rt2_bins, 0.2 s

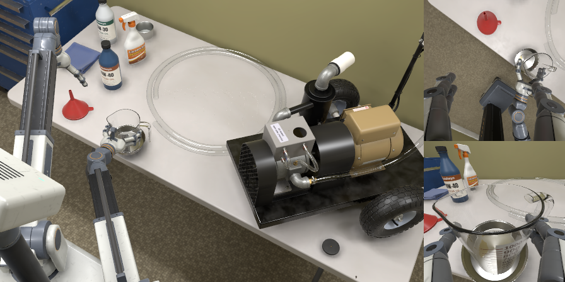R 669 343 108, 91 22 -35, 24 -97 -1, 112, tips 0 -69 146, 12 61 147, -12 60 147. L 580 515 356, 0 0 -100, 54 -84 0, 126, tips 0 75 145, 12 -74 147, -12 -74 147. Camera -203 -505 1554, 55 29 -79, 50 -86 4

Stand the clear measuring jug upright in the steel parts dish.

0 128 128 125 128 128 128 58 128 128 128 128 128 128 128 128 128 128 128 128 128 128 128 0 128 128 128 128 128 128 128 128 128
